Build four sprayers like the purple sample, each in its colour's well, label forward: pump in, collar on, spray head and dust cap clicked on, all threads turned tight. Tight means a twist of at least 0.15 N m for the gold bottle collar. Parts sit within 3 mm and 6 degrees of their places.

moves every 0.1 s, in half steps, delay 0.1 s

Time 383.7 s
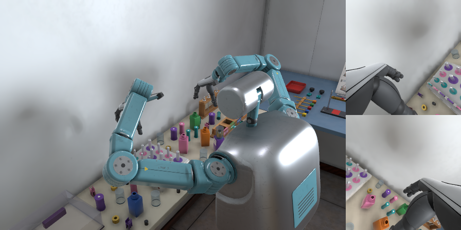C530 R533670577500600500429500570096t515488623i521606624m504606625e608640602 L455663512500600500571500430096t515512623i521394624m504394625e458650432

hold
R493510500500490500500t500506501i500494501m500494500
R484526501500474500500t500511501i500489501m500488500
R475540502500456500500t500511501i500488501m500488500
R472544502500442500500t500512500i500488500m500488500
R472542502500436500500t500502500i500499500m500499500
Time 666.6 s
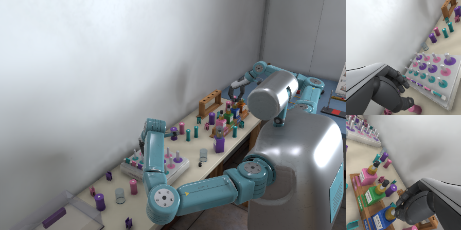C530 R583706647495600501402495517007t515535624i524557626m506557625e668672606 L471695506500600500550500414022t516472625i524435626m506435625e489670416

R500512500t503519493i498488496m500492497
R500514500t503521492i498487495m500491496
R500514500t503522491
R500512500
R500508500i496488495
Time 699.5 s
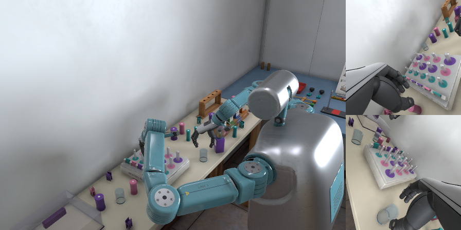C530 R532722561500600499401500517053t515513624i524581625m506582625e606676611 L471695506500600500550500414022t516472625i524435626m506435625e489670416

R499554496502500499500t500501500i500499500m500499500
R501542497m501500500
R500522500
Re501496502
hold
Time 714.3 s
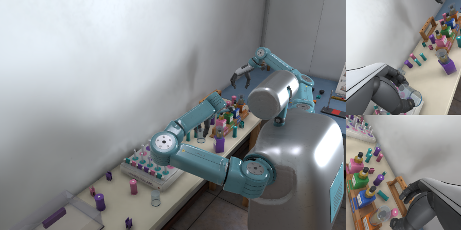C530 R593694666500600500401500516047t515516624i524578625m506577625e656670612 L529689541500600500551500414030t515475624i524430625m507429625e490657469

L512498507
hold
hold
hold
B501497500
B503490500
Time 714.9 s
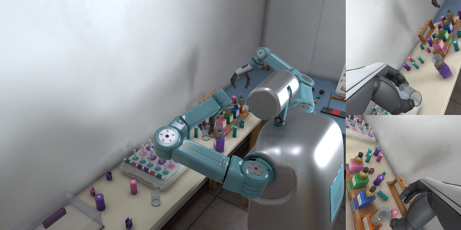C530 R593694666500600500401500516047t515516624i524578625m506577625e656670612 L532688543500600500550500414030t515475624i524430625m507429625e492656473

B506479500
B510468500
L502500503 B513458500
B515450500
B516444501
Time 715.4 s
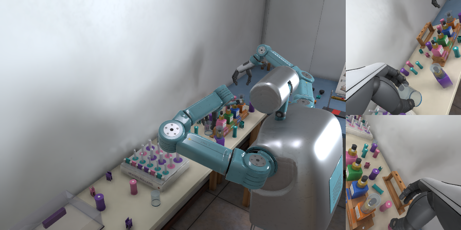C530 R597694679500600500401500517047t515516624i524578625m506577625e661670625 L537688555500600500550500414030t515475624i524430625m507429625e496656486

B518440501
B519438500
B519438500
B518440500
B516444500
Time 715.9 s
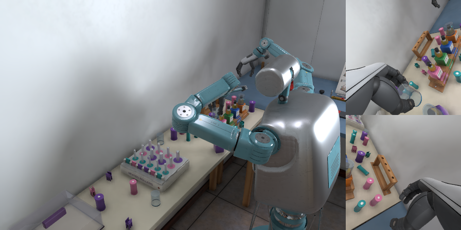C530 R609694711500600500401500516047t515516624i524578625m506577625e673670657 L549688588500600500551500414030t515475624i524430625m507429625e508656518

B515450501
B513457501
B510466500
B507476500
B504487500
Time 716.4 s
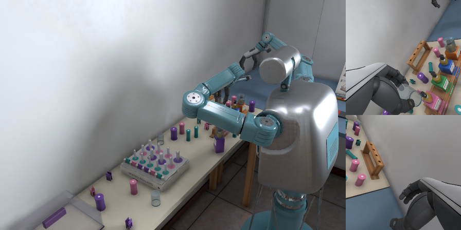C530 R618695737500600500401500516047t515516624i524578625m506577625e682670682 L558688613500600500551499414030t515475624i524430625m507429625e518656543

hold
hold
hold
hold
hold
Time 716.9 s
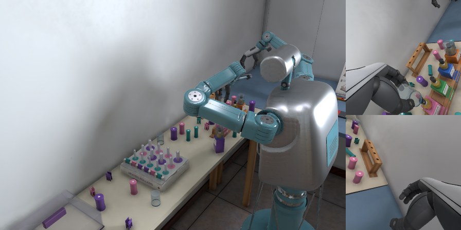C530 R619694740500600500401500516047t515516624i524578625m506577625e683670685 L559688616500600500551500414030t515475624i524430625m507429625e519656546

Lt503485497m499508497
hold
hold
L502520499
L503536501
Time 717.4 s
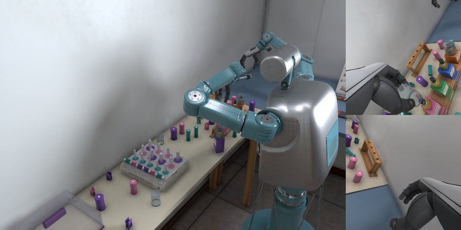C530 R619694740500600500401500516047t515516624i524578625m506577625e683670685 L560688616500600500551500414030t517475625i524430625m506430625e519656546

L503530501t500485496
hold
hold
hold
L499506498
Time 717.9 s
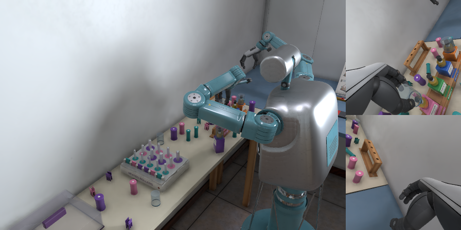C530 R619694740500600500401500516047t515516624i524578625m506577625e683670685 L560694616500600500551500414030t516475624i524430625m506430625e518659547

L499516498
L500528500
L500534500
L500534500
L500528500
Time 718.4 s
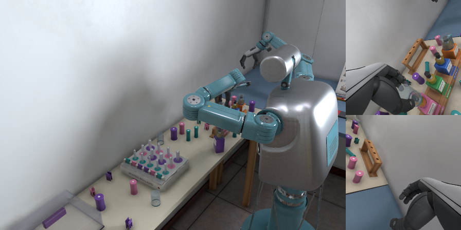C530 R619694740500600500401500516047t515516624i524578625m506577625e683670685 L560699616500600500551500414030t516475624i524430625m506430625e518662547

L500526500
L500522500
L500520500
L500518500
L500512500t500484496m501507498
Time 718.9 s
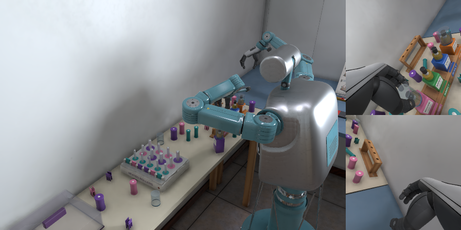C530 R619694740500600500401500516047t515516624i524578625m506577625e683670685 L560705616500600500551500414031t516476624i524430625m506430625e517666547

hold
hold
hold
L500504500t501476493i498513497m499511496
L500508500t502470490i497516496m499514495
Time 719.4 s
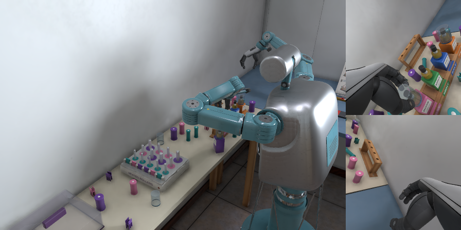C530 R619694740500600500401500516047t515516624i524578625m506577625e683670685 L560707616500600500551500414031t515476624i524430625m507429625e517667547

L500510500t503469489i497516495
L500510500t504469489i498517495m500515495
L502514499
L502518499
L502522499
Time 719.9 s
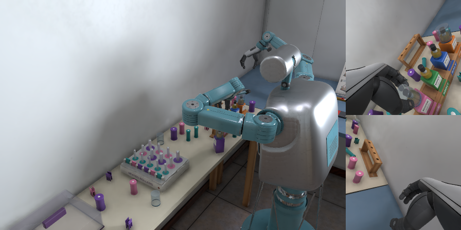C530 R619694740500600500401500516047t515516624i524578625m506577625e683670685 L560708616500600501551500414030t514475624i524432625m507430625e517668547

L499518498
L499522498
L499526498
hold
L501522497
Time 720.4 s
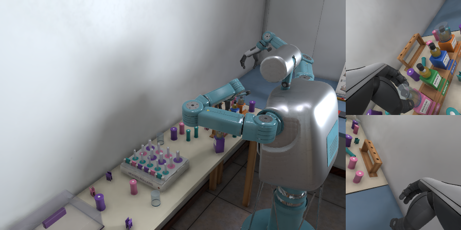C530 R620694740500600500401500516047t515516624i524578625m506577625e683670685 L560710616500600501551501414030t514476624i525432625m507430624e517669546

L499512498e500496500
L500502500
L500500500
hold
hold
Lt502483496i499508498m499507498
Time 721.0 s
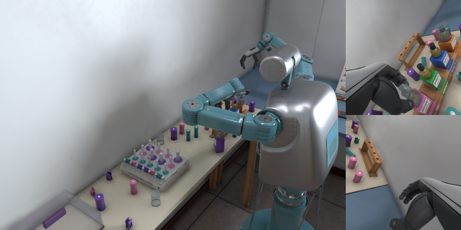C530 R619694740500600500401500516047t515516624i524578625m506577625e683670686 L560709616500600500551500414030t514476624i525432625m507430625e517668547

L500502500500502500500t500501500i500501500m500501500
Li500499500m500499500
L500498500t500501500i500498500m500498500
L500468500t500501500i500498500m500498500
L499432498t500502500i500497500m500497500
L492406488t501509500i499492500m500492500
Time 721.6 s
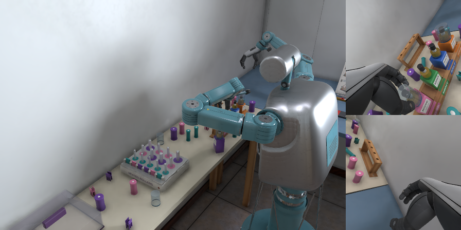C530 R619694740500600500401500516047t515516624i524578625m506577625e683670686 L560707616500600500550500413035t514478625i525429625m507427625e517667546

L484400472t501508500
L465424447500498500500t501505500m500496500
L449460423
L439494408e473510383
L437514405
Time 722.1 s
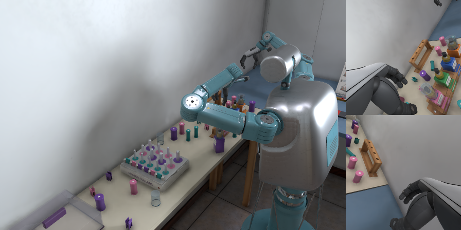C530 R619694740500600500401500516047t515516624i524578625m506577625e683670686 L553687606500600500551500414050t515486625i524421625m507420625e515658535

L437522405
L437524405
L437524405
L436524403
L436524403
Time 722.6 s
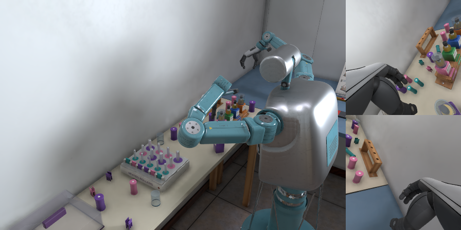C530 R619694740500600500401500516047t515516624i524578625m506577625e683669685 L537692580500600501551500414050t515486625i524421625m507420625e514666498

L437524405
L437524405
L436524403
L436524403
L437524405e590490426
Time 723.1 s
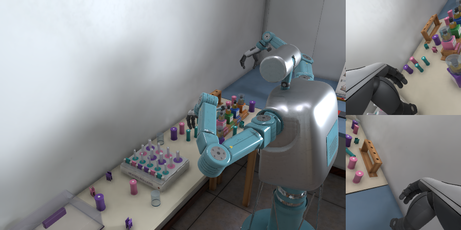C530 R619694740500600500401500516047t515516624i524578625m506577625e683669685 L520698555500600500551500414050t515486625i524421625m507420625e534670463

L437524405e581494444
L436524403e569496459
L436524403e557496470
L437524405
L437526405
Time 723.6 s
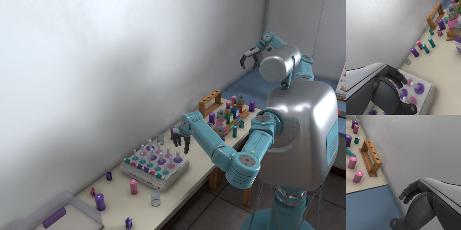C530 R619694740500600500401500516047t515516624i524578625m506577625e683670686 L503704529500600501551500414050t515486625i524421625m507420625e555668449

L437526405
L437524405
L437524405
L437524405
L440528410e483512507
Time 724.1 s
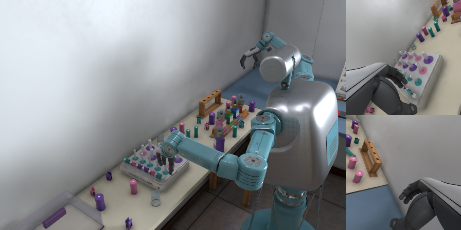C530 R619694740500600500401500516047t515516624i524578625m506577625e683670686 L487711504501600501551500414050t515486625i524421625m507420625e559667447

L457542435e483514507
L475550462
L490536485
hold
L500500500
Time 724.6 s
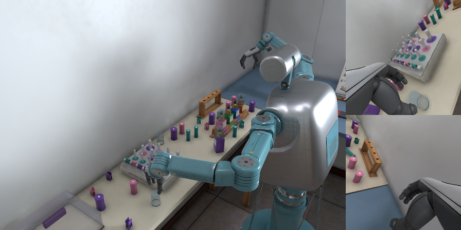C530 R619694740500600500401500516047t515516624i524578625m506577625e683670685 L477721489501600500551500414050t515486625i524421625m507420625e555670449

hold
hold
hold
L497524499
L497548499
L497556499
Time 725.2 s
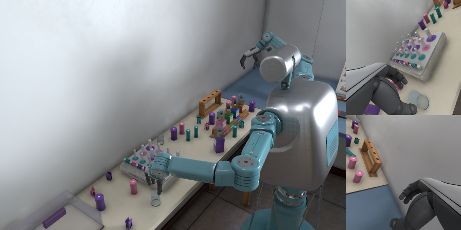C530 R619694740500600500401500516047t515516624i524578625m506577625e683670685 L477722489500600500551500414050t515486625i524421625m507420625e555670449

L499548498
L500528500
hold
hold
hold
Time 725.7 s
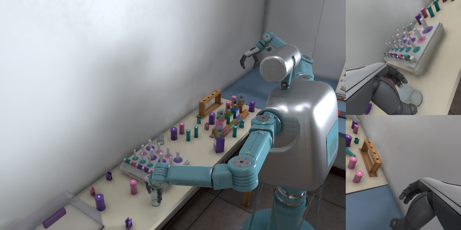C530 R619694740500600500401500516047t515516624i524578625m506577625e683670685 L477732489500600500551500414050t515486625i524421625m507420625e554671449

Lt500493500i500505500m500505500
hold
Li500505500m500505500
Lt500495500i500505500m500505500
Lt500496500i500505500m500505500
Lt500496500i500505500m500505500
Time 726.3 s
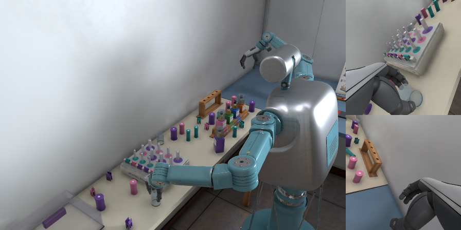C530 R619694740500600500401500516047t515516624i524578625m506577625e683670685 L477732489500600500551500414037t515479625i524427625m507426625e554671449

Lt500501500i499500500m500505500
Lt500496499i499502500m500501500
Lt501489498i499504499m500502499
Lt501484496i500507498m500504498
L500482500
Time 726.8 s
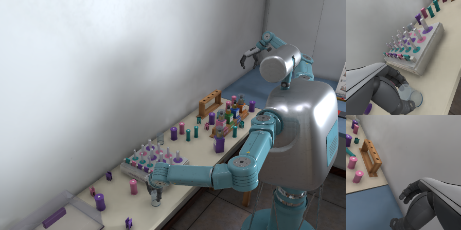C530 R619694740500600500401500516047t515516624i524578625m506577625e683670685 L477732489500600500551500414033t515477624i523429626m507430625e554671449

L500450500t501486497i499508498m499507498
L501418502
L503398505
L514394517t502486497i499508499
L528402539t502485496i499509498m500507498
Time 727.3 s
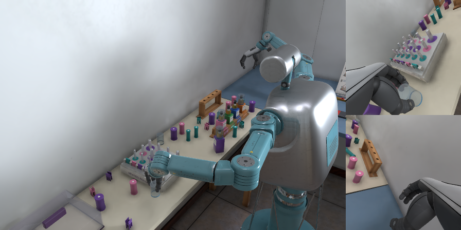C530 R619694740500600500401500516047t515516624i524578625m506577625e683670685 L477717489500600500551500414030t515476624i524430625m506430625e555669449

L541424562e509498496
L553452580e511500495
L560474590e509500496
L563486595e502500499
L564492597
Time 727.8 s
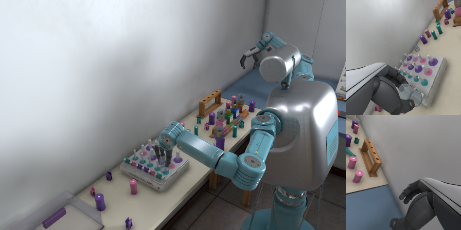C530 R619694740500600500401500516047t515516624i524578625m506577625e683670686 L488699506500600499551500414030t515476624i524430625m506431625e557668448

L564492597
L566492596
L564492597
L564490597
L563490595
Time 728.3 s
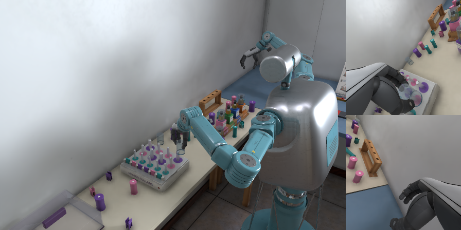C530 R619694740500600500401500516047t515516624i524578625m506577625e683670685 L505697532500600499551500414030t515476624i524430625m506431625e552667451

L563492595
L564492597
L564490597
L564490597e409502606
L566492596
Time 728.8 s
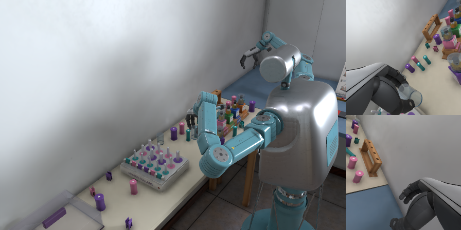C530 R619694740500600500401500516047t515516624i524578625m506577625e683670685 L522694557500600500551500414030t515476624i524430625m506431625e530670467

L566490596
L564490597502502499500
L564492597
L566492596
L566492596
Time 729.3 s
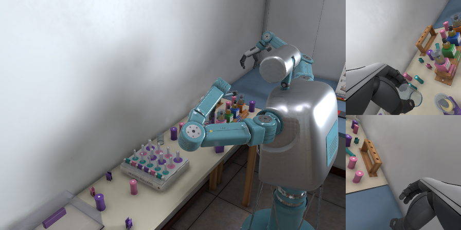C530 R619694740500600500401500516047t515516624i524578625m506577625e683670686 L539692583500600500550500414030t515476624i524430625m506431625e513667503

L566490596
L566490596e523466629
L566490596
L566492596
L564494597
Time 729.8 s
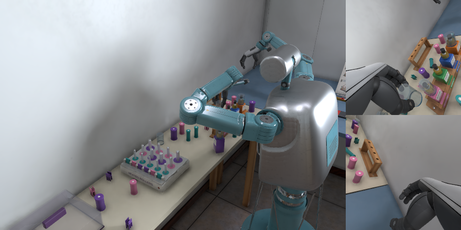C530 R619694740500600500401500516047t515516624i524578625m506577625e683669685 L556689608500600500550500414030t515476624i524430625m506431625e516659539

L563492595e557458589
L555506579e553462568
L537530552
L518536527
L505522511
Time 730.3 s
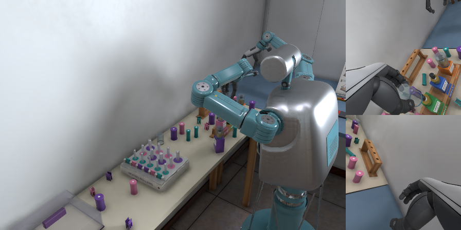C530 R619694740500600500401500516047t515516624i524578625m506577625e683669685 L571691630500600500550500414030t515476624i524430625m506431625e528653561

hold
hold
hold
hold
L497506499
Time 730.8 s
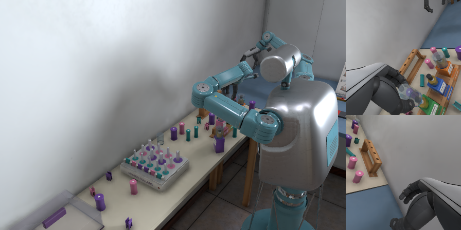C530 R619694740500600500401500516047t515516624i524578625m506577625e683669685 L571694631500600500550500413030t515476624i524430625m506431625e528655562

L497514499
L497526499498498501500
L500534500
L501534502500500500500
L500530500
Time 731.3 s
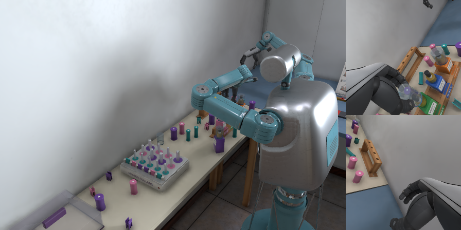C530 R619694740500600500401500516047t515516624i524578625m506577625e683669685 L571700631500600500551500414030t515476624i524430625m506431625e528658562

L499524498
L500522500
L500520500
L500518500
L500510500
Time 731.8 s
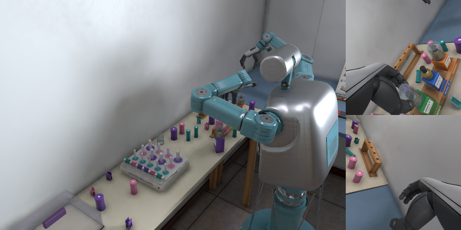C530 R619694740500600500401500516047t515516624i524578625m506577625e683669685 L571706631500600500551500414031t515476624i524430625m506430625e527662563

L500504500
hold
hold
L500504500t502481496i498510498m500509497
L499508503t503471491i498515496m500513495
L501510502t503469490i498516496m500514495
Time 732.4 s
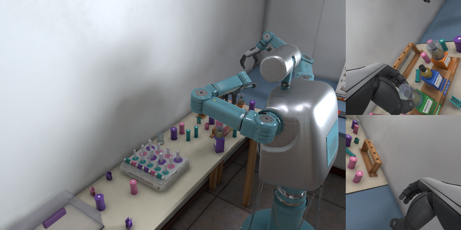C530 R619694740500600500401500516047t515516624i524578625m506577625e683669685 L571707631500600500551500414031t515476624i523430625m506431625e527663563

L500512500i498517495m500515494
L501514497
L499514498
L500518500
L502522499
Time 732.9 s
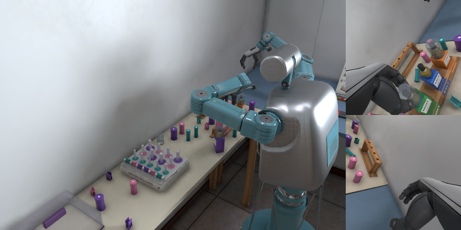C530 R619694740500600500401500516047t515516624i524578625m506577625e683669685 L571709631500600501551501414030t514476624i524431625m507431624e527664563

L501526497
L501528497t504468489i498515496m499514496
L499528498
hold
L499514498
L499504498e500492500
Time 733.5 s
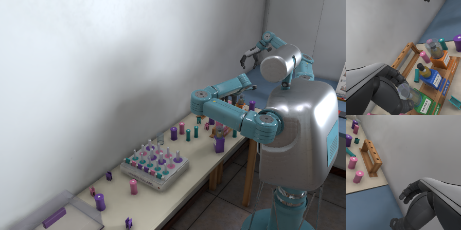C530 R619694740500600500401500516047t515516624i524578625m506577625e683669685 L571710631500600501551501414029t514476624i524431625m506431624e527665563

L499502498
hold
hold
hold
L500500500500500500500
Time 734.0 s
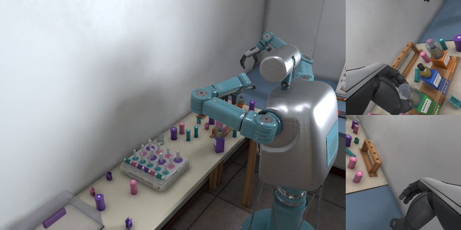C530 R619694740500600500401500516047t515516624i524578625m506577625e683670686 L571709631500600501551501414030t514476624i524431625m506431625e527663563

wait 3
L500504500t503473491i499514496m500512495
Lt501488498i499506499m500505499
L499504498497502499500t500501500i500499500m500499500
L499500498t500501500
L499472498500500500500t500501500i500498500m500498500
L493440497t500502500i500498500m500498500
L469428489500502500500t500504500i500496500m500496500
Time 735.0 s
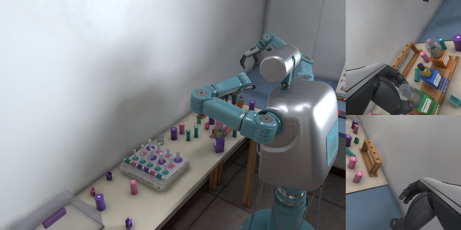C530 R619694740500600500401500516047t515516624i524578625m506577625e683670686 L571707631500600500550500413034t514478625i524429625m506429625e527662562

L439440480500506500500t501509499i500491500m500491500
L414476471500514500500t501507500i500493500m500493500
L403510466500520500500t501504500i500496500
L399528464500524500500e453536399
L399530464500528500500
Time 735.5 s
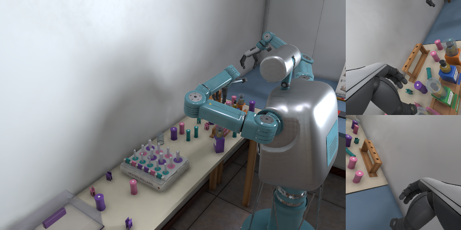C530 R619694740500600500401500516047t515516624i524578625m506577625e683670685 L555697625500600500542500409050t515486624i524421625m506421625e518661547

L398532462500530500500
L396532463500532500500
L399532464498534501500
L399530464498534501500
L399530464500534500500
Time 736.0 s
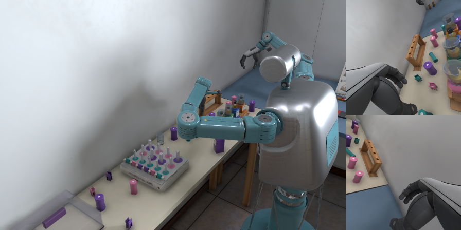C530 R619694740500600500401500516047t515516624i524578625m506577625e683670685 L528705615500600500515500401050t515486624i524421625m506420625e511671522

L397532465501534502500
L397532465501534502500
L399532464498532501500
L399532464498530501500
L400530465499528503500e501508519
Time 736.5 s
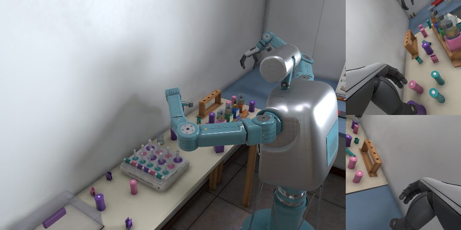C530 R619694740500600500401500516047t515516624i524578625m506577625e683670685 L501713605501600500486500401050t515486624i524421625m506420625e512678514

L406528466501524502500e499502527
L418524470501518502500
L443518480499510503500
L468510488
L485504496498502501500
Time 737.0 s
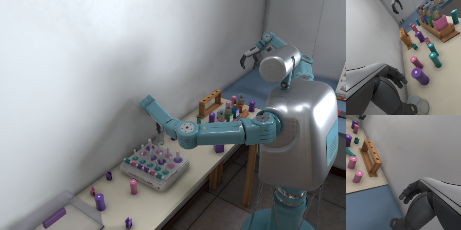C530 R619694740500600500401500516047t515516624i524578625m506577625e683670686 L479720597501600500467501406050t515486624i524421625m506420625e512680521

hold
hold
hold
L500524500
L501548502501500502500
